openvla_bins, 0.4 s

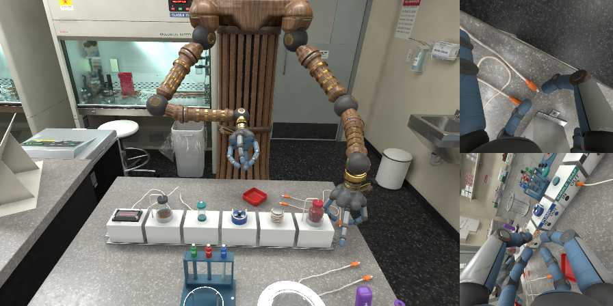R 62 46 1197, 3 81 -59, 27 56 78, 30, tips 0 -25 179, 25 0 179, 0 25 179, -25 0 179. L 465 288 1150, -3 88 48, 94 19 -29, 35, tips 0 28 162, 146 0 158, 0 -27 162, -146 0 157. Base. Camera 812, 2 -88 -47

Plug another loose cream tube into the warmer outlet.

128 128 128 128 128 128 40 128 128 128 128 128 128 128 128 128 128 128 128 128 129 129 128 128 128 47 128 128 128 128 128 128 128 128 128 128 128 128 128 128 128
